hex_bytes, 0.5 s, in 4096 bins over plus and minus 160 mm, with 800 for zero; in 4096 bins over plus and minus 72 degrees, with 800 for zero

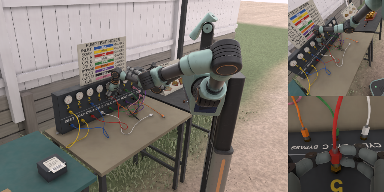R -232 823 1742, -21 96 18, -65 0 -76, 13, tips 0 -17 130, 12 14 130, -12 13 131. L 23 429 1139, -2 34 94, 91 40 -13, 126, tips 0 102 126, 12 -103 129, -12 -103 129. Base. Camera 981, 1 42 91, 100 -3 0

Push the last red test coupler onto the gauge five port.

74180482E8007F77FFFFE8008257F48007ED7F58007EE7F37FE80A7EF800800800000800800800800800800800800800800800800
